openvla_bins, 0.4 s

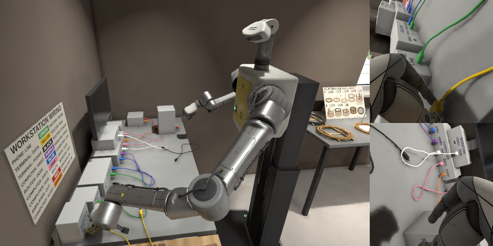R 10 -24 1556, -28 57 77, -86 21 -47, 19, tips 15 26 134, 16 76 135, 7 47 80, -11 44 71. L -366 420 838, -56 78 29, 14 43 -89, 5, tips 16 -36 134, 17 -66 136, 7 -49 68, -11 -47 60. Base. Camera 776, 1 -91 -42

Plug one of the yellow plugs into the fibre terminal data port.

128 128 128 128 128 128 47 128 128 128 128 128 128 128 128 128 128 128 128 124 128 128 127 128 128 0 128 128 128 128 128 128 128 128 128 128 128 128 128 128 128
